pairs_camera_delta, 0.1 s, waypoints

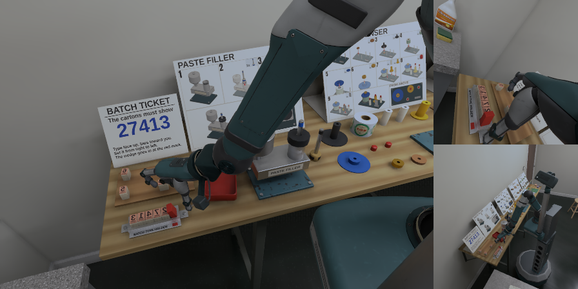R -118 120 601, -21 71 67, -87 -45 21, 58, tips 15 -13 123, 24 81 98, 5 40 64. Camera 576, -7 -75 -66

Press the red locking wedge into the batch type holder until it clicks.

position x=-1 y=+0 z=+0 rotation rx=+0.7 ry=-0.6 rz=+0.1 grip=-1 thumb thumb_x=+0 thumb_y=+0 thumb_z=+0 index index_x=+0 index_y=+0 index_z=+0 middle middle_x=+0 middle_y=+0 middle_z=+0
